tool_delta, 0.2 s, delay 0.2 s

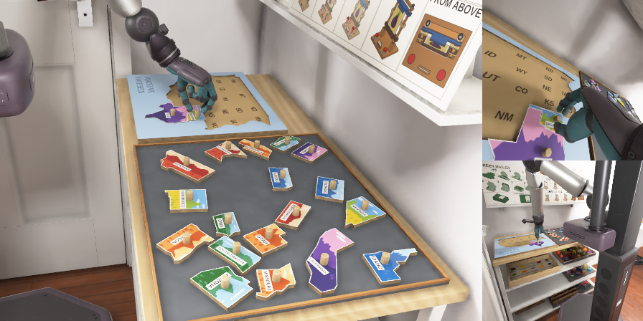R -82 469 1087, 6 100 1, 100 -6 0, 20, tips 15 30 124, 24 65 125, 7 66 125, -10 40 59, -21 39 54. Base. Camera 511, 3 49 87, 100 -6 0

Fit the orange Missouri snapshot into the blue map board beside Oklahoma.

R459514488500500500501t500500500i500500500m500499500r500501505l500500504 B500500500
